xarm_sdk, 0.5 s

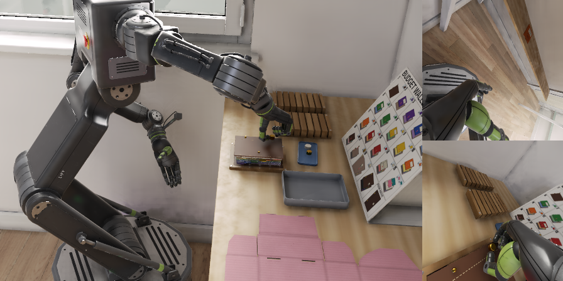R 415 -282 826, 1 0 -100, 99 17 1, 12, tips 18 28 107, 17 66 108, 6 44 74, -10 40 66, -22 39 60. L 175 -24 607, -40 -91 -8, -52 16 84, 96, tips 15 12 123, 21 -106 124, 4 -106 125, -13 -107 122, -28 -104 102. Base. Camera -338 -1427 1616, 37 78 -51, 91 -41 3
right.set_servo_cartesian([415.4, -282.2, 825.6, 179.6, 0.1, 99.8])
right.set_gripper_position(102)
right.move_thumb(17.7, 28.5, 106.7)
right.move_index(17.3, 66.3, 107.7)
right.move_middle(6.5, 43.8, 73.9)
right.move_ring(-9.7, 40.4, 65.8)
right.move_little(-21.6, 39.0, 59.8)
left.set_servo_cartesian([175.1, -23.6, 607.3, 95.3, -32.6, -26.3])
left.set_gripper_position(850)
left.move_thumb(15.0, 12.0, 123.1)
left.move_index(21.1, -105.7, 124.2)
left.move_middle(4.0, -106.2, 125.3)
left.move_ring(-12.6, -106.9, 121.5)
left.move_little(-28.2, -104.4, 102.2)
base.move(0.0, 0.0, 0.0)

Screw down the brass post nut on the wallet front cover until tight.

right.set_servo_cartesian([416.7, -282.3, 825.2, 179.4, -0.1, 97.6])
right.set_gripper_position(40)
right.move_thumb(17.7, 33.5, 106.7)
right.move_index(18.4, 60.3, 107.7)
right.move_middle(6.5, 43.7, 73.7)
right.move_ring(-9.7, 40.3, 65.5)
right.move_little(-21.4, 39.0, 59.9)
left.set_servo_cartesian([175.2, -23.3, 607.2, 95.3, -32.6, -26.3])
base.move(0.1, 0.1, 0.0)
